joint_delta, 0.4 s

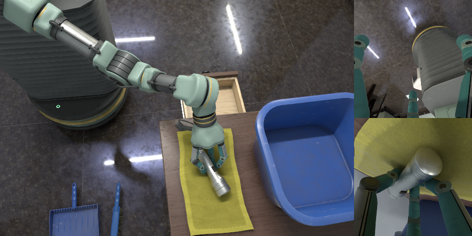R joints 58 25 28 62 114 107 78, 561 -693 126, 16 -59 -79, 94 33 -6, 16, tips 0 -29 151, 7 5 147, -8 8 147. L joints 126 23 -102 105 -90 103 -45, 418 64 300, 0 0 -100, 0 -100 0, 142, tips 0 82 147, 71 -41 147, -71 -41 147. Torso joints 136. Camera 397 -832 828, 11 39 -92, 99 -13 6

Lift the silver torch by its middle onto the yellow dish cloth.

R500499499501499501500522t500479501i506503500m494503500
